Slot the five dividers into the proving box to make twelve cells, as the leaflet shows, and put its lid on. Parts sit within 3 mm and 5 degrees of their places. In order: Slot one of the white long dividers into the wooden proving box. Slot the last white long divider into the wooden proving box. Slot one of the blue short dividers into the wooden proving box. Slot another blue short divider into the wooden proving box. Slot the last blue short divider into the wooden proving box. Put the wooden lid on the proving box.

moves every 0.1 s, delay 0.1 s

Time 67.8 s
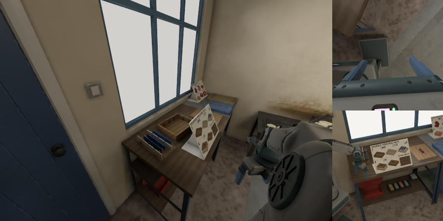C528 R590622318500600500600500505110e539527257

hold
R500498500
R500493500e500493500
R500485500e500484500
R500478500e500478500
R500473500e499477499
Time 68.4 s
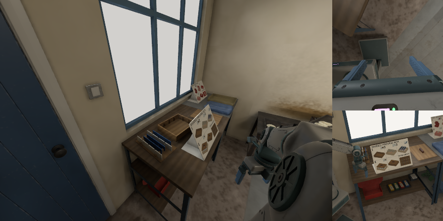C528 R590622318500600500600500505110e539526257

R500473500e499477499
R500474500e500477499
R500477500e500477500
R500478500e500477500
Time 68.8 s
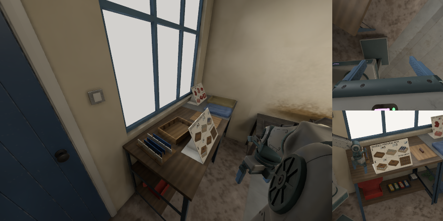C528 R590621318500600500600500505110e538526256

R500477500e500477500
R500477500e500477500
R501477500e500477500
R500479500e500477501
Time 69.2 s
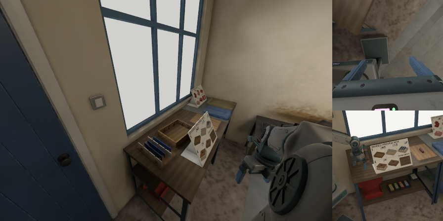C528 R590621318500600500600500505110e538526256

R500479500e501477501
R500482500e501477502
R500488500e501483502
hold
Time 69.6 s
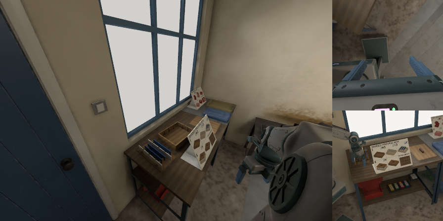C528 R590621318500600500600500505110e539527257

hold
hold
hold
hold
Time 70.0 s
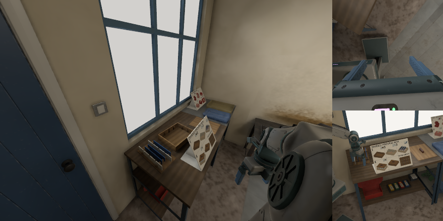C528 R590622318500600500600500505110e539527257

hold
B500500496
B499500487
B498500474
B496500462
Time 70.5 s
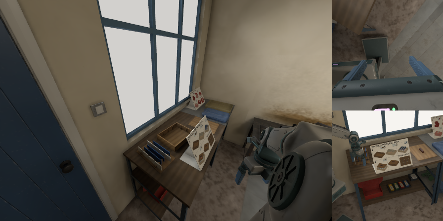C528 R590622318500600500600500505110e539527257

R501500499 B495500451
B494500442
B494500434
B493500427
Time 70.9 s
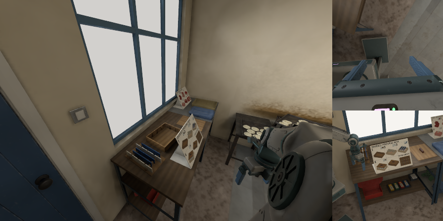C528 R591622318500600500600500505110e538527257

B493501421
B492501416
B492501413
R501500500 B492501413
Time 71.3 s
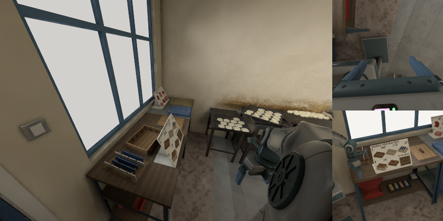C528 R591622318500600500600500505110e538527258

B492501414
B492501416
B492501420
B493501426
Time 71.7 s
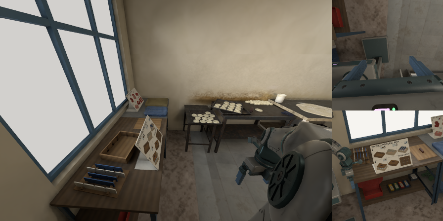C528 R591622318500600500600500505110e539527257

B494501434
R499499500 B495501443
B496500452
B497500463
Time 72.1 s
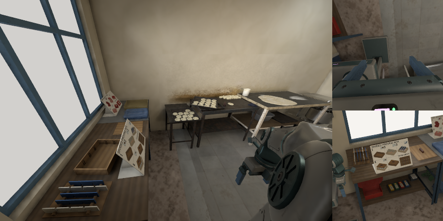C528 R591622318500600500600500505110e538527257

B497500474
R500500501 B498500486
R499500501 B501500495
B508500499
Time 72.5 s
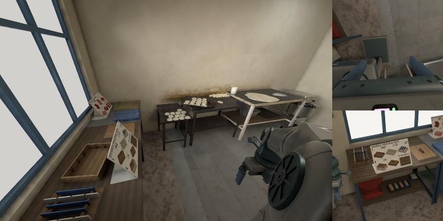C528 R591622318500600500600500505110e539527257

B517500498
B527500496
B536500493
B544500491
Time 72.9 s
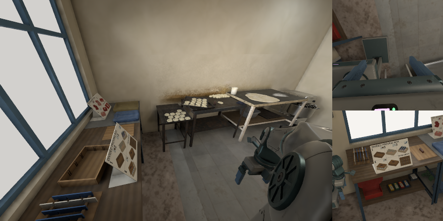C528 R590622318500600500600500505110e539527257

B551500490
B558499489
B564499488
B568499488
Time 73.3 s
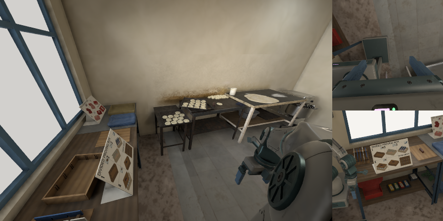C528 R590622318500600500600500505110e539527257

B572499490
B575499489
B576499489
B576499489
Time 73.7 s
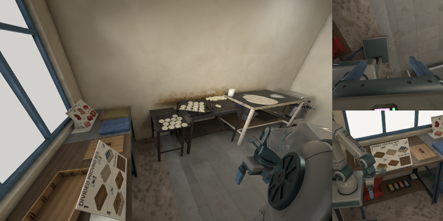C528 R590622318500600500600500505110e539527253

B575499488
B573499489
B570500490
B565500490
